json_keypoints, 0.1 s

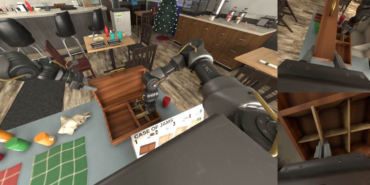R 403 -244 63, -1 0 -100, 100 1 -1, 4. L 594 36 285, -2 -68 -73, -100 -1 4, 55. Base. Head -26 49. Camera 121 -34 673, 59 -29 -75, -43 -90 0
{"right": {"points": [404.3, -244.7, 183.0, 391.4, -244.3, 63.1, 415.6, -244.0, 62.9]}, "left": {"points": [596.8, 117.6, 372.4, 556.6, 35.4, 286.0, 631.9, 36.1, 283.2]}, "base": [0.0, 0.0, 0.000], "head": [-0.449, 0.849]}

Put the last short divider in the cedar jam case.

{"right": {"points": [404.6, -243.8, 176.9, 393.9, -243.4, 56.9, 414.2, -243.2, 56.8]}, "left": {"points": [596.6, 117.7, 372.7, 556.4, 35.6, 286.4, 631.6, 36.2, 283.5]}}
